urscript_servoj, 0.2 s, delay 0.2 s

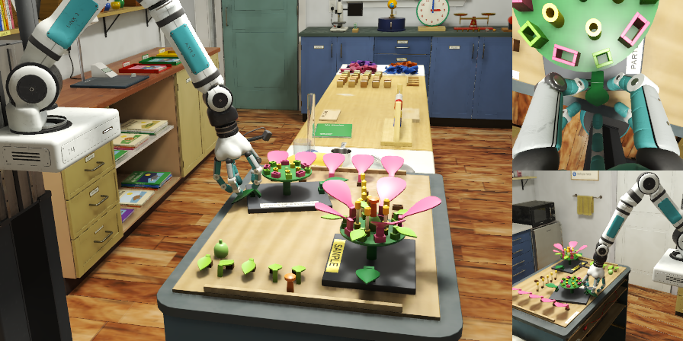R joints -26 32 121 -1 14 156, 508 220 64, 21 10 -97, -60 -78 -20, 58, tips 0 -37 146, 35 -12 146, 22 30 146, -22 30 147, -36 -12 147. Torso joints 787. Base. Camera 922 -1249 634, -23 91 -33, 97 24 -3
servoj([-0.4572, 0.5611, 2.1078, -0.0248, 0.2388, 2.7175])
rq_move(161)
set_thumb([0.000, -0.037, 0.146])
set_index([0.035, -0.012, 0.146])
set_middle([0.022, 0.030, 0.146])
set_ring([-0.022, 0.030, 0.147])
set_little([-0.036, -0.012, 0.147])
set_torso([0.787])
set_base([0.000, 0.000, 0.0000])

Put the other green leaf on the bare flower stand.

servoj([-0.4558, 0.6141, 2.0785, -0.0271, 0.2146, 2.7193])
rq_move(182)
set_thumb([0.000, -0.029, 0.144])
set_index([0.024, -0.008, 0.143])
set_middle([0.015, 0.021, 0.143])
set_ring([-0.014, 0.020, 0.143])
set_little([-0.024, -0.008, 0.143])
